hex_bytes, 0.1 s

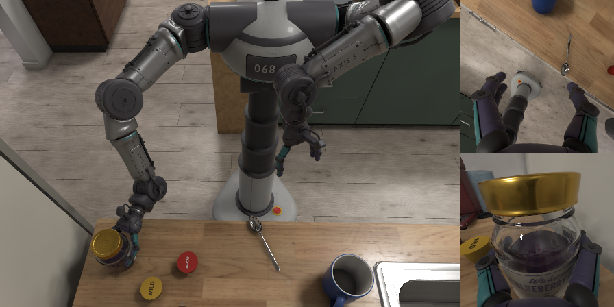R -272 671 199, -35 5 -94, -94 0 35, 65, tips 0 -39 96, 8 38 97, -8 38 97. L 123 530 339, 15 95 -28, -89 0 -46, 74, tips 0 43 96, 8 -42 97, -8 -42 97. Camera 1629, -2 82 57, 100 3 0

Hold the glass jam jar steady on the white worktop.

8008008008008008006DB8008A280B80077580C80077680C800800800800800800164800800800800800800800800800
